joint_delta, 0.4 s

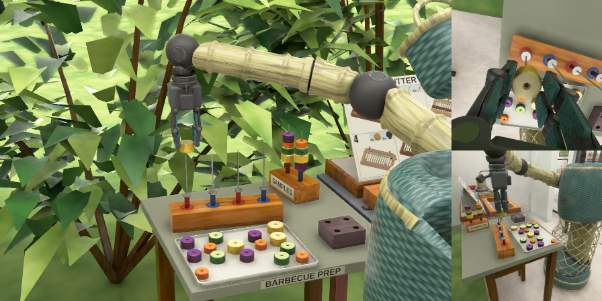R joints 107 -9 91 50 104 99 -112, 822 288 253, -1 0 -100, -14 -99 0, 37. Torso joints 568. Camera -918 760 891, 89 -30 -35, -32 -95 -1

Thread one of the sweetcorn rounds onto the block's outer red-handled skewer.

R499494497487495497492496
